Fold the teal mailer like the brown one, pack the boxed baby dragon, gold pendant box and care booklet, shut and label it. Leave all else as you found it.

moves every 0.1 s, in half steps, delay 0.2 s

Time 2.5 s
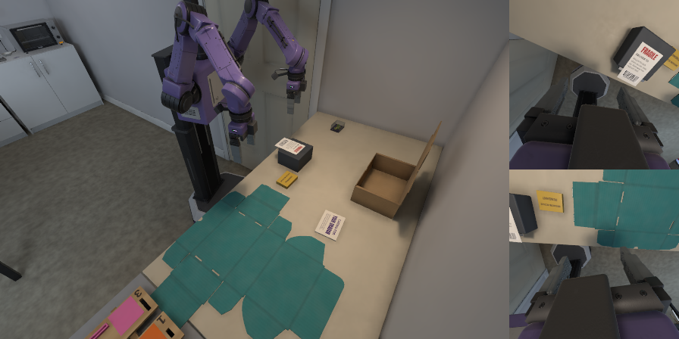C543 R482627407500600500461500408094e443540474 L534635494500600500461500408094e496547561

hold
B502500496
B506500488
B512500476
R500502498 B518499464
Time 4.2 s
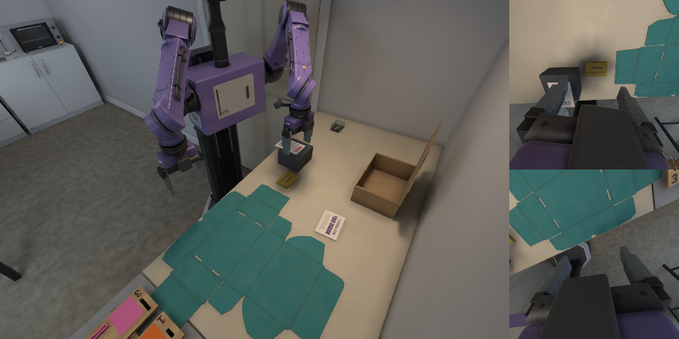C543 R434627369500600500418500443094e437539445 L525635414500600500417500444094e530547487

L500498502 B528498446
R502498501 B523498456
L503498503 B518499465
B512499477
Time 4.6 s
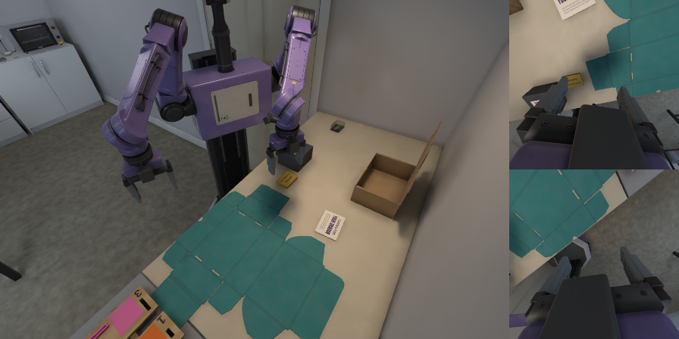C543 R416628363500600500409500459094e432539438 L512635391500600500409500459094e531547464

R503498503 B506499488
R503498503 L503498505
hold
hold
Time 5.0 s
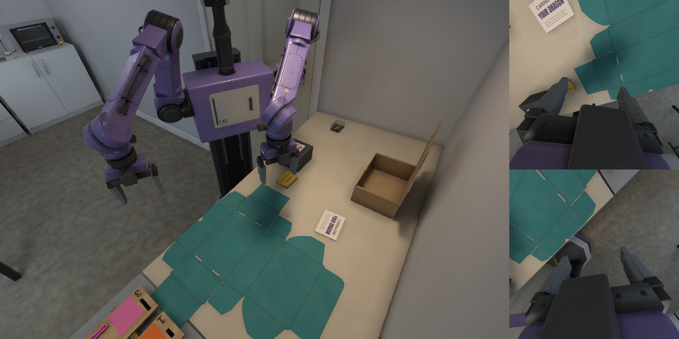C543 R410628362500600500407500464094e431539436 L508635383500600500406500465094e531547458

L500500500
hold
hold
hold
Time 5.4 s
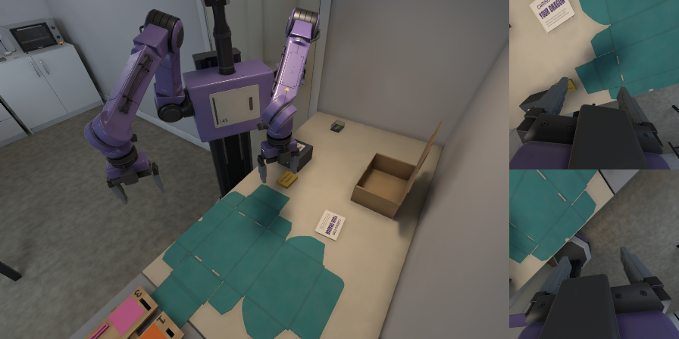C543 R410627362500600500407500464094e431540436 L508635384500600500406500465094e531547458

R502502501500498500500 L498502499498502500500 B500500500
R507512503500484500500 L488518482492514502500
R515526505498470500495 L477534464486526501500
R520536506498458500500 L468548450480536503500
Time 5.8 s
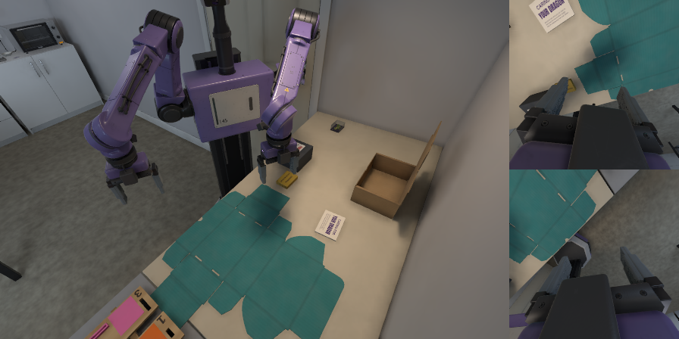C543 R410627362500600500407500464094e431540436 L508635384500600499406500465094e531547458

R524540507498452500494 L462552445478540503500
R524540507498450500500 L462554443476542504500
R525540509498450500500 L462554443476542504500
R524540507498450500500 L462554443476542504500
